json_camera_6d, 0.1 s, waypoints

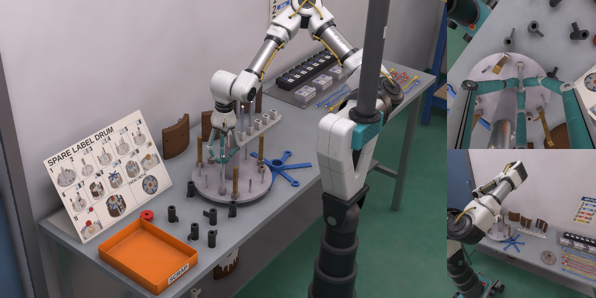R -4 37 2230, -3 82 57, -89 -28 36, 6, tips 0 -11 198, 8 4 199, -8 4 199. Base. Camera 1463, 1 -83 -56
{"arm": {"position": [-0.004, 0.037, 2.230], "rotation": [-0.454, 0.499, -0.738, -0.890, -0.281, 0.358], "gripper": 0.006, "thumb": [0.000, -0.011, 0.198], "index": [0.008, 0.004, 0.199], "middle": [-0.008, 0.004, 0.199]}, "base": [0.000, 0.000, 0.000]}

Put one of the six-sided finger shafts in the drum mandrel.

{"arm": {"position": [-0.004, 0.040, 2.233], "rotation": [-0.453, 0.498, -0.739, -0.891, -0.281, 0.357], "gripper": 0.022, "thumb": [0.000, 0.008, 0.191], "index": [-0.017, -0.011, 0.186], "middle": [0.018, -0.011, 0.186]}, "base": [0.000, 0.001, 0.000]}
